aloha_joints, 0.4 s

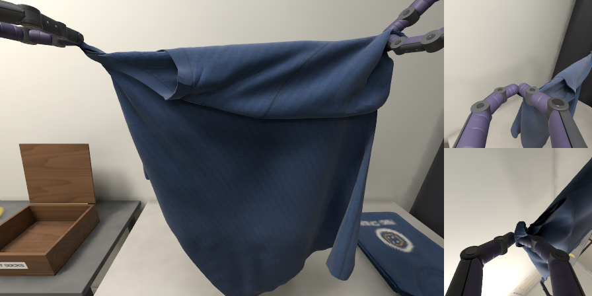R joints 157 49 -84 92 -78 21 -23, 415 -244 662, 79 46 -40, -56 31 -77, 0, tips 0 -10 144, 0 7 144. L joints 155 64 -95 108 -45 19 -135, 418 224 661, 73 -67 -15, -65 -74 14, 0, tips 0 8 148, 0 -6 147. Torso joints 504. Base. Head 0 22. Camera 112 0 612, 93 0 -37, 0 -100 0
[2.705, 1.113, -1.661, 1.878, -0.794, 0.336, -2.361, 0.00, 0.000, 0.008, 0.148, 0.000, -0.006, 0.147, 2.739, 0.850, -1.471, 1.602, -1.360, 0.372, -0.395, 0.00, 0.000, -0.010, 0.144, 0.000, 0.007, 0.144, 0.504, 0.000, 0.000, 0.000, 0.000, 0.379]

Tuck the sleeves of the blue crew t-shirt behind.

[2.615, 1.094, -1.703, 1.853, -0.756, 0.306, -2.402, 0.00, 0.000, -0.027, 0.124, 0.000, 0.038, 0.112, 2.698, 0.817, -1.600, 1.569, -1.294, 0.390, -0.423, 0.00, 0.000, 0.015, 0.128, 0.000, -0.029, 0.118, 0.504, 0.000, 0.000, 0.000, 0.000, 0.379]
